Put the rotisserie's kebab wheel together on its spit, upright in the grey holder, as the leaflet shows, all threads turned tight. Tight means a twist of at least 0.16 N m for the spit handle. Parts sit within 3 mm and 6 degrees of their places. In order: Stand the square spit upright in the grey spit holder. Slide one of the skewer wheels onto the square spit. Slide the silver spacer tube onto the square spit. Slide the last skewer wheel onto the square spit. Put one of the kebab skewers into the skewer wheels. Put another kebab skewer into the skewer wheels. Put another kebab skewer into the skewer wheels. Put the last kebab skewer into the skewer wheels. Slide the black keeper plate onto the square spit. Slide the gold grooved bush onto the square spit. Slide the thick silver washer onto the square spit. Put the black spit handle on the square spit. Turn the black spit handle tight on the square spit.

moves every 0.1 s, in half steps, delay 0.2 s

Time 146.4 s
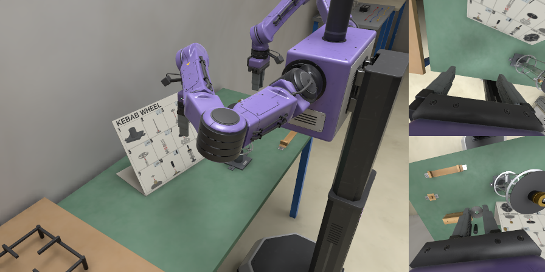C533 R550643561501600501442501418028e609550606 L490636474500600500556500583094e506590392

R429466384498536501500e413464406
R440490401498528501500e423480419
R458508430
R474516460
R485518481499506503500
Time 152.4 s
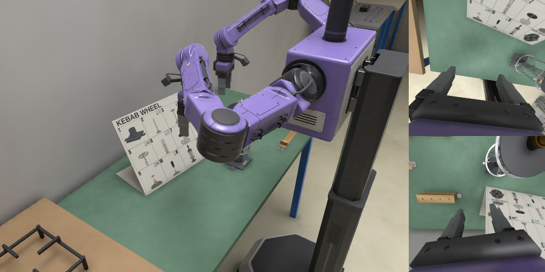C533 R518652571501600499466499406058e587564605 L490636474500600500556500583094e506590392

R461582605501446502500e488580516
R459582606501444502500e484578508
R459582606501444502500e481582503
R459582606501444502500
R460582603501446502500
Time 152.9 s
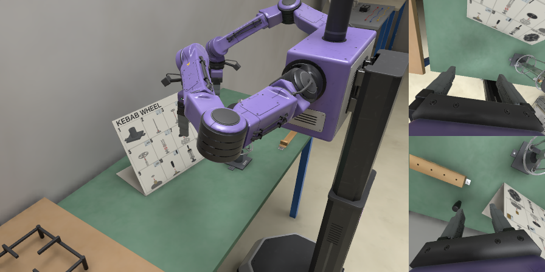C533 R510667591501600499501499400058e585580610 L490636474500600500556500583094e506590392

R461582600501448502500
R468578581501454502500
R477572558502464504500
R486552533502476504500
R492530515
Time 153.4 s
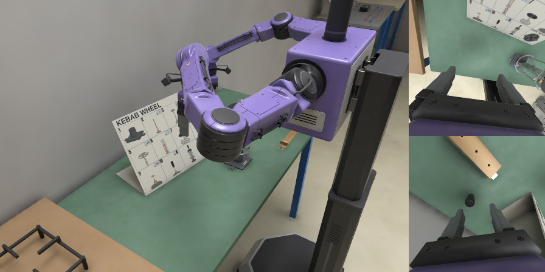C533 R503683611501600499535499406058e580595607 L490636474500600500556500583094e506590392

hold
hold
hold
hold
hold
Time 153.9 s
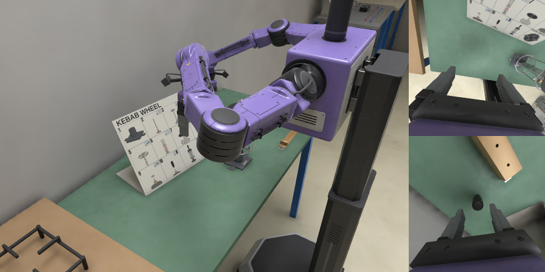C533 R502689615500600500545500411058e578600605 L490636474500600500556500583094e506589392

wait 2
R501522497
R500546496
R502560495e487540484
R501560497e489542483
R501556497e491540482
R502548499e492532484
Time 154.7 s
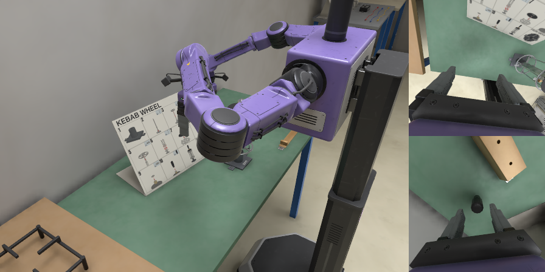C533 R502694615500600500545500411058e576603604 L490636474500600500556500583094e506590392

R500534500e493524488
hold
R500508500
hold
hold
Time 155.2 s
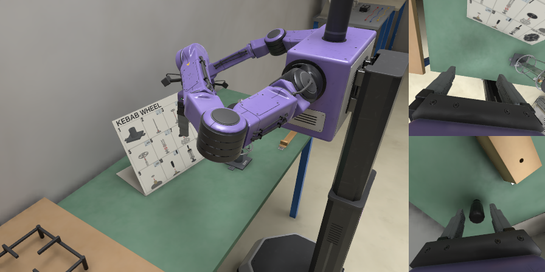C533 R502703614500600500545500411058e575609601 L490636474500600500556500583094e506590392

R500500500500500500460
R500500500500500500460
R500500500500500500460
R500500500500500500490
R500500500500500500490
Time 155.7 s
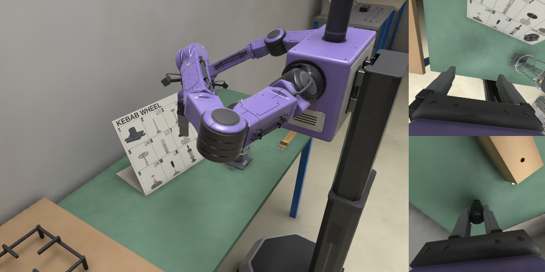C533 R502703614500600500545500411030e575609601 L490636474500600500556500583094e506590392

R500500500500500500490
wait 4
R500470500500498500500
R502440495500496500500
R509410475500484500500
R521394450500470500500e540422545
R530388425499456498500e546424543
R538388409499448498500
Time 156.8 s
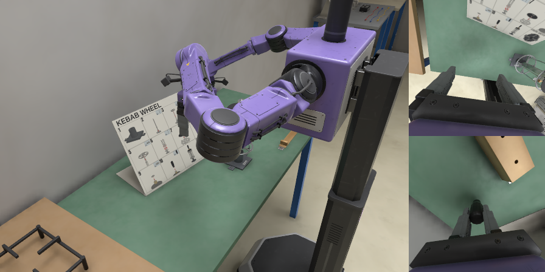C533 R502697614499600500547500412029e577604604 L490636474500600500556500583094e506590392

R540390401499446498500
R542392396499446498500
R541392394499444498500
R543392393499444498500e525442509
R543392393499444498500e523446506
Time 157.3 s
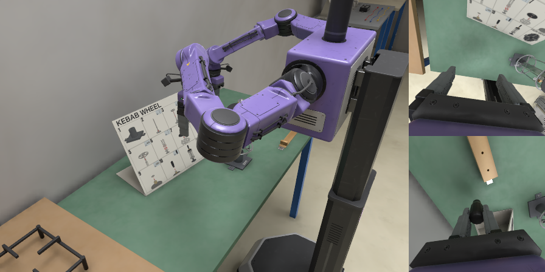C533 R508676598499600500572501430029e585590611 L490636474500600500556500583094e506590392

R544392395499444498500e516450500
R542392396499444498500
R542392396499444498500
R541392394500444500500
R543394393500444500500e497448481
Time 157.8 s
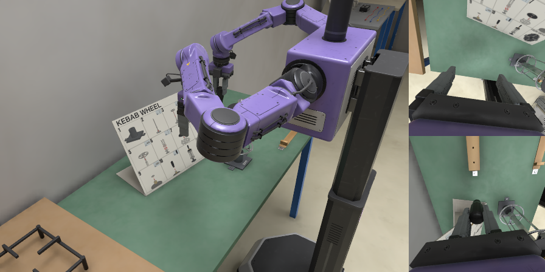C533 R516656578500600500592500460029e589579612 L490636474500600500556500583094e506590392

R543394393500444500500
R543394393501444497500
R543394393501444497500
R543402391499444498500e480448463
R545428385499452498500e473460462
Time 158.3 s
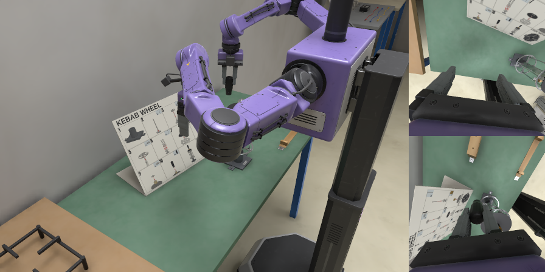C533 R523635558499600500600501496029e590568609 L490636474500600500556500583094e506590392

R545462385499460498500e466474462
R537498408500472500500
R526522438
R514524467
hold
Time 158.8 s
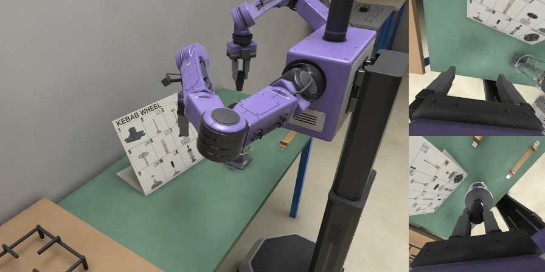C533 R531623537500600500597500526029e584560601 L490636474500600500556500583094e506590392

hold
hold
hold
hold
hold
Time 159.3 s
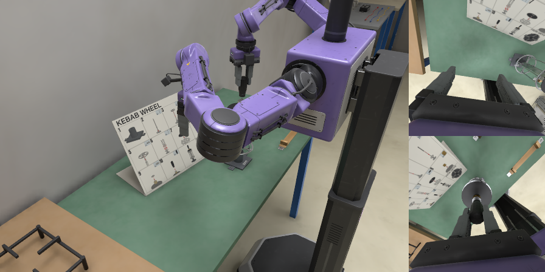C533 R533626533500600500596500529029e582561600 L490636474500600500556500583094e506590392

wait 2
R500502500
R500506500
R499512498
R500514500
R500514500
R500514500
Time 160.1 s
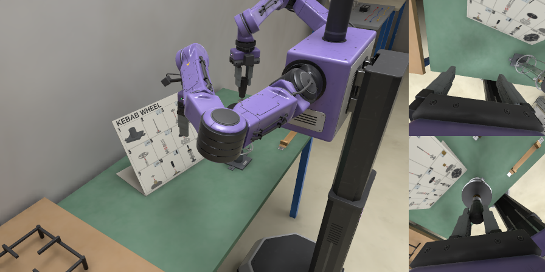C533 R533627533500600500596500529029e582561600 L490636474500600500556500583094e506590392

R500512500
hold
R500500500
hold
hold
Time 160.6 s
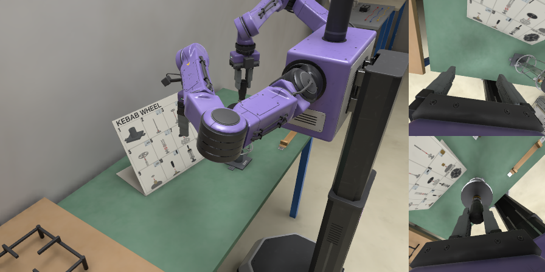C533 R533629533500600500596500529029e582562600 L490636474500600500556500583094e506590392

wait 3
R498500501500532500500
R498502501500568500500
R500502500500608500500e514452479
R500502500500632500500
R500502500500646500500
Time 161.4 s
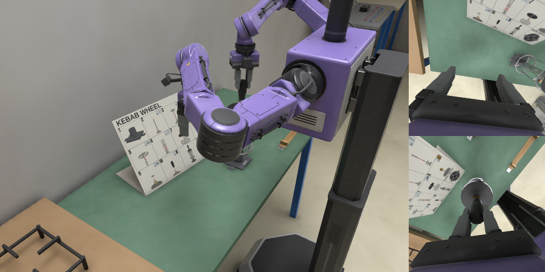C533 R533629533500600500599500510029e582560599 L490636474500600500556500583094e506590392

R500502500500650500500e521434459
R500502500500654500500
R500502500499654498500
R500502500499654498500e523436442
R500502500497654499500
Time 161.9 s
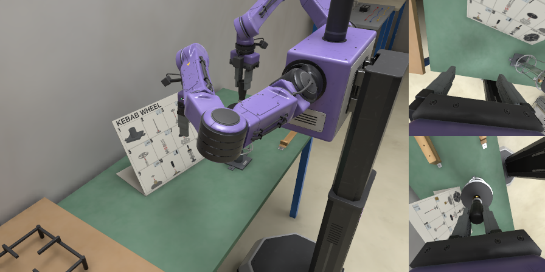C533 R533629533500600500566500425029e586548592 L490636474500600500556500583094e506590392

R500502500500654500500e524442435
R500502500500654500500
R500502500500654500500
R500502500497654499500e524452417
R500502500498656501500
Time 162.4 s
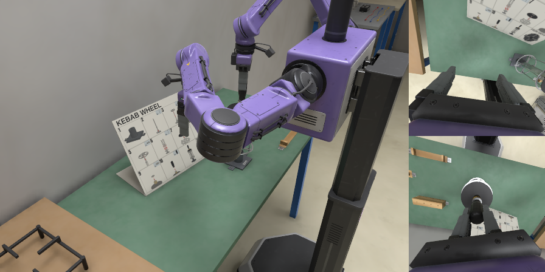C533 R533629533500600500471500404029e590536580 L490636474500600500556500583094e506590392

R500502500500656500500e522464413
R498502501500656500500e517476430
R498502501500654500500
R498502501500654500500e516484428
R500502500500650500500
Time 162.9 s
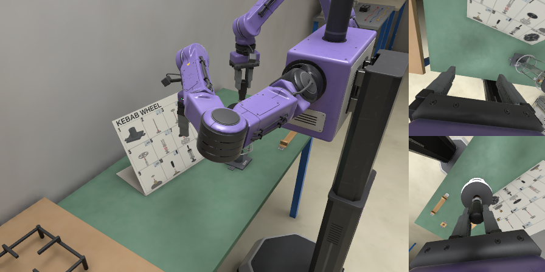C533 R533629533500600500403500476029e595527564 L490636474500600500556500583094e506590392

R500502500500634500500
R502502499500610500500
R500502500500572500500
hold
hold
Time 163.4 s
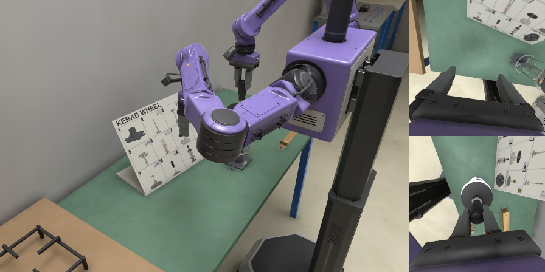C533 R533629533500600500420500561029e598525550 L490636474500600500556500583094e506590392

hold
hold
R499502498500500500500
hold
hold
R500500500500500500500
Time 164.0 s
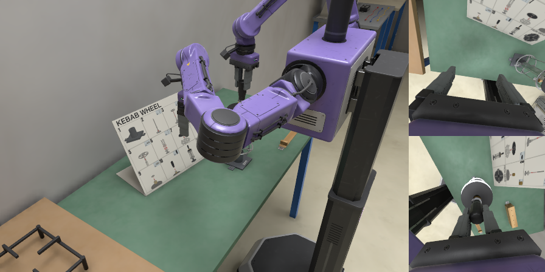C533 R533629533500600500428500570029e599524546 L490636474500600500556500583094e506590392

hold
hold
hold
R500500500500498500513
hold
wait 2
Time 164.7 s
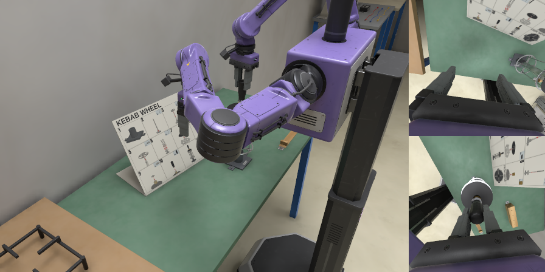C533 R533629533500600500429500570042e599524546 L490636474500600500556500583094e506590392

R500500500500498500500
R502500499500472500500
R502500499500438500500
R502502499498400501500
R502502499498374501500e479514597
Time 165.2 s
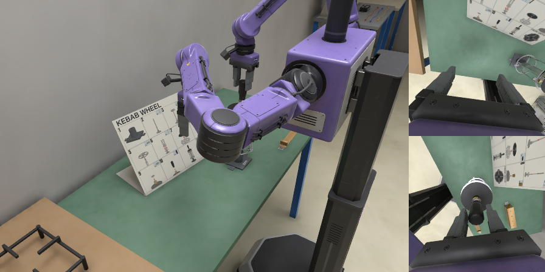C533 R533629533500600500424500565042e599524546 L490636474500600500556500583094e506590392

R501502502498360501500e474524616
R501500502500352500500
R499500503500350500500e473538607
R498498501501348502500
R499498498498348501500e475550593
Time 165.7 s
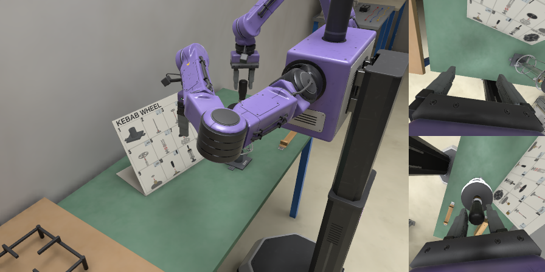C533 R533630533501600499401500487042e595527563 L490636474500600500556500583094e506590392

R498498501499348503500
R500500500500350500500
R499500503501350502500
R500500500500350500500
R500500500500348500500e475562563
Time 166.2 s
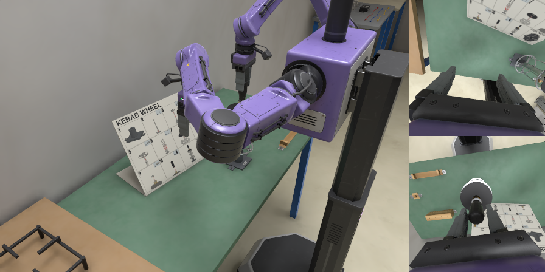C533 R533630533500600499458500409042e591536580 L490636474500600500556500583094e506590392

R500500500500348500500
R500502500500348500500e475572559
R498500501498348501500
R498500501498348501500e477572546
R498500501499348503500
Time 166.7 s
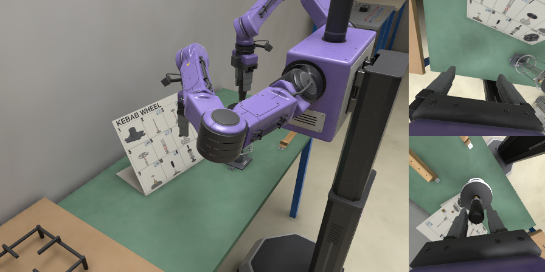C533 R533630533501600500554499416042e586547591 L490636474500600500556500583094e506590392

R500500500501348502500e479572536
R500502500501348502500
R500500500501348502500e478574527
R501500502500348500500
R500500500500348500500e482572521
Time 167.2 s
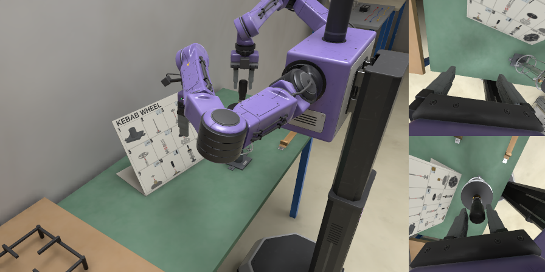C533 R533630533500600500600500501042e582561599 L490636474500600500556500583094e506590392

R500500500500348500500
R500500500498348501500e484572513
R500500500498348501500e485572510
R500502500498350501500
R501502502501364502500e486568503
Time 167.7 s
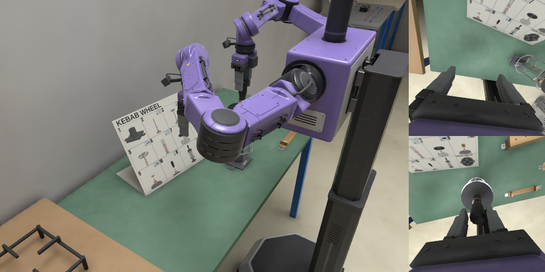C533 R533629533501600499552500585042e579574603 L490636474500600500556500583094e506590392

R500502500501386502500
R500500500501422502500
R500500500500456500500
R500500500500480500500
R500500500500492500460
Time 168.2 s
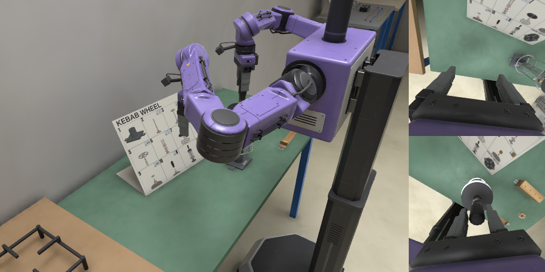C533 R533630533500600500477500597042e576586604 L490636474500600500556500583094e506590392

R500500500500498500460
R500500500500500500462
hold
R502500499500502500500
R502500499500526500500
R502500499500560500500e505474502
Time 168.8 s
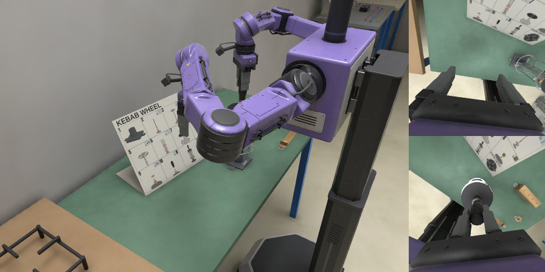C533 R533630533500600500472500596029e576587604 L490636474500600500556500583094e506590392

R500500500500598500500
R500500500500624500500e512448501
R500500500500638500500
R501500502499644498500
R500500500499648498500e518430491
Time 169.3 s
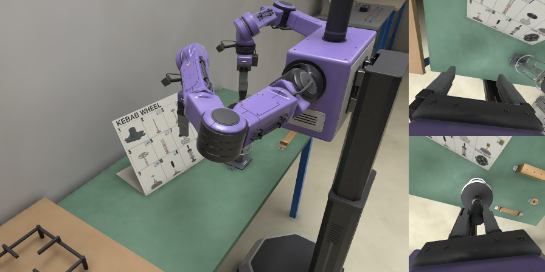C533 R533630533500600500521500598029e577581604 L490636474500600500556500583094e506590392

R500500500499650498500
R500500500499650498500e517434484
R500500500499650498500
R500500500499650498500e518436479
R502500499499650498500
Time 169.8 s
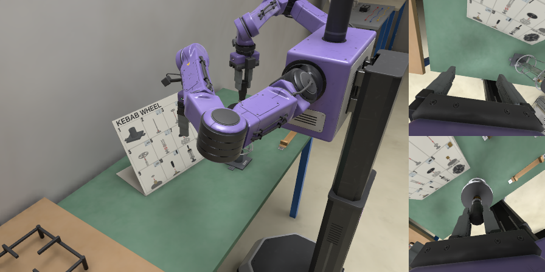C533 R533630533500600500593500538029e580568602 L490636474500600500556500583094e506590392

R500500500499650498500e521436471
R500500500499650498500
R500500500499650498500e520436462
R499500498499650498500
R500500500499650498500e521438455
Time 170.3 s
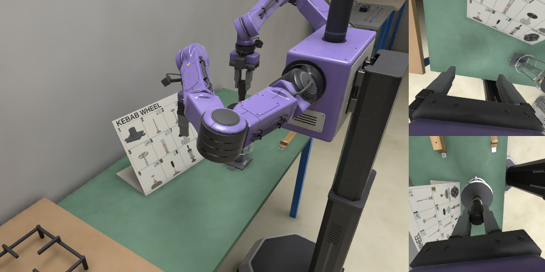C533 R533630533500600500582500443029e584555597 L490636474500600500556500583094e506590392

R500500500500650500500
R500500500498650501500e523440445
R502500499498650501500
R500500500498650501500e524444435
R500500500498650501500
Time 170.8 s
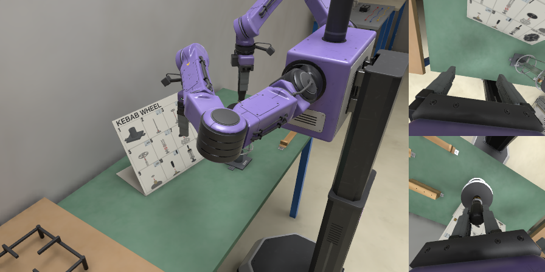C533 R533630533500600500498500400029e588542587 L490636474500600500556500583094e506590392

R500500500497650499500
R499500498499650498500e525456419
R499500498499650498500
R500500500500650500500e521468416
R500500500500650500500
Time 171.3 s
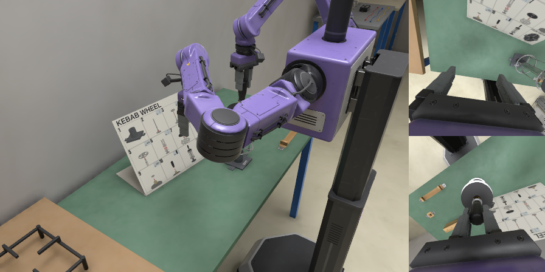C533 R533630533500600500415500447029e593531572 L490636474500600500556500583094e506590392

R501500502500648500500
R500500500500634500500
R498500501500612500500
R500500500500576500500e508494455
R498500501500544500500
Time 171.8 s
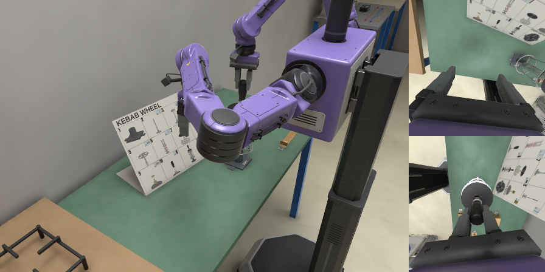C533 R533630533500600500408500539029e597525556 L490636474500600500556500583094e506590392

hold
R501500502
hold
hold
R500500500500500500513
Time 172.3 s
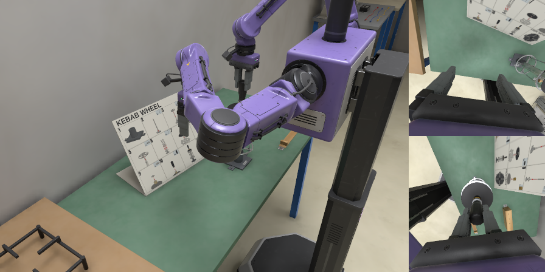C533 R533630533500600500421500562029e598525550 L490636474500600500556500583094e506590392

hold
hold
hold
R500500500500498500500
R500500500500472500500
R500500500500440500500
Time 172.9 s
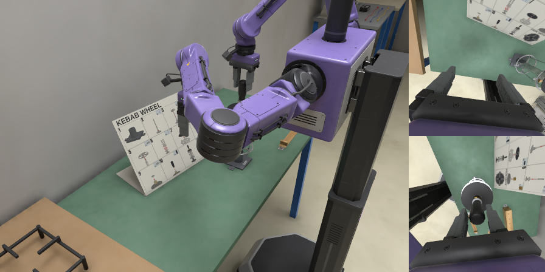C533 R533630533500600500421500562042e598525550 L490636474500600500556500583094e506590392

R500498500500402500500e487510564
R501500502500376500500
R501500502500358500500
R501500502500352500500e478530594
R500500500500350500500
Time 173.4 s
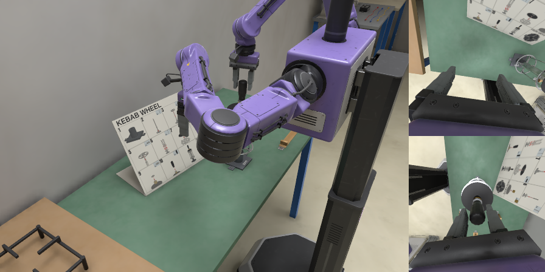C533 R533630532500600500403500525042e596526557 L490636474500600500556500583094e506590392

R498500501500348500500
R498500501498348501500e475548588
R498500501498348501500e474554587
R500500500498348501500
R501500502501348502500e475562577
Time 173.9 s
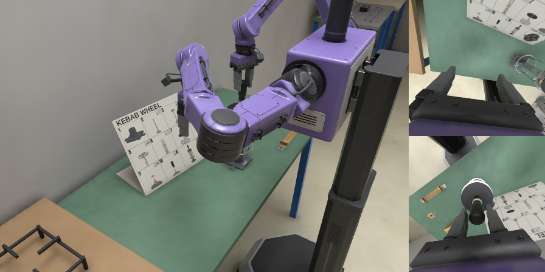C533 R533630533501600500426500433042e592532574 L490636474500600500556500583094e506590392

R501500502501348502500
R500500500501350502500e476568565
R498500501500350500500
R498500501500350500500e476570553
R498500501500348500500
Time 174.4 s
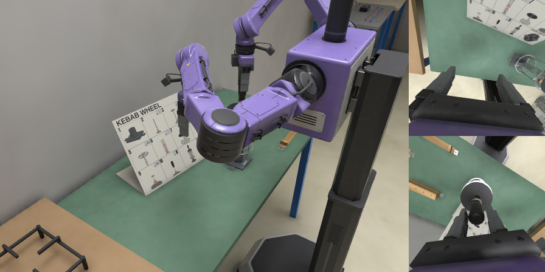C533 R533630533500600500517500402042e587544589 L490636474500600500556500583094e506590392

R500500500498348501500e478572544
R500500500498348501500
R500500500499348503500e480574535
R500500500501348502500
R500500500501348502500e479576525
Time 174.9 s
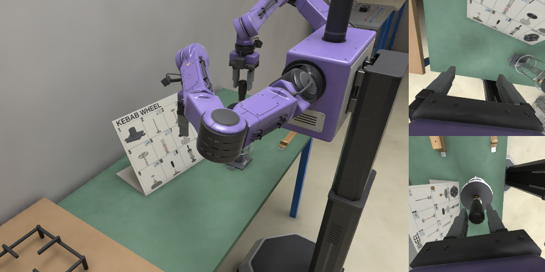C533 R533630533501600499592499462042e583557598 L490636474500600500556500583094e506590392

R500500500501348502500
R500502500500348500500
R501500502500348500500e482574514
R501500502500348500500
R501500502498348501500
